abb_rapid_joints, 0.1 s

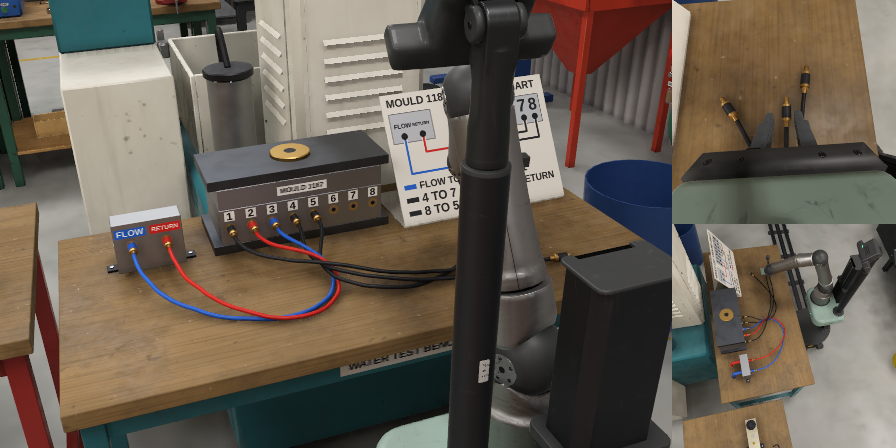R joints -21 17 -41 121 -36 38 96, 442 -235 61, 3 -57 -82, -100 -5 0, 29. Torso joints 417. Camera -699 524 774, 85 -28 -46, -32 -95 -3
MoveAbsJ [-20.5,17.0,-40.8,120.9,-35.9,38.2,96.3], vmax, fine, tool0;
g_MoveTo 28.7;
Set_torso [417.3];

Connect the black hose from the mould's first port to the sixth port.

MoveAbsJ [-19.0,19.7,-40.9,120.9,-34.8,36.3,97.1], vmax, fine, tool0;
g_MoveTo 25.7;
